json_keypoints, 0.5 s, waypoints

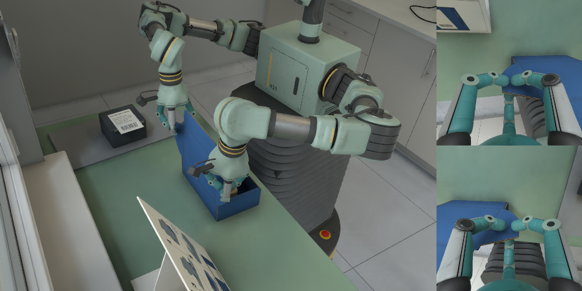R 493 -40 148, 2 14 -99, -63 -77 -12, 11, tips 0 -15 133, 11 7 132, -11 6 133. L 533 228 148, -2 -14 -99, 38 -92 12, 8, tips 0 12 133, 8 -5 133, -13 -8 133. Base. Camera 980 739 839, -50 -60 -63, -79 61 4
{"right": {"points": [490.5, -56.5, 266.8, 503.0, -28.0, 149.9, 483.4, -51.8, 146.1], "thumb": [0.0, -14.9, 132.7], "index": [11.0, 6.5, 132.5], "middle": [-11.2, 6.3, 133.2]}, "left": {"points": [534.8, 244.3, 266.7, 538.2, 214.7, 149.6, 527.3, 240.6, 146.1], "thumb": [0.0, 11.8, 133.0], "index": [8.4, -4.6, 133.0], "middle": [-13.0, -7.9, 132.8]}, "base": [0.0, 0.0, 0.000]}

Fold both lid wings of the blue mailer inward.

{"right": {"points": [465.8, -42.7, 266.4, 478.5, -24.9, 148.0, 457.6, -27.9, 147.2], "thumb": [0.0, -5.7, 132.7], "index": [3.9, 2.0, 132.7], "middle": [-11.8, 6.7, 132.1]}, "left": {"points": [507.1, 238.4, 266.5, 514.3, 217.7, 148.1, 496.1, 226.1, 147.3], "thumb": [0.0, 5.6, 131.4], "index": [2.0, -1.3, 130.9], "middle": [-9.5, -5.2, 130.9]}, "base": [-0.1, 0.0, -0.001]}
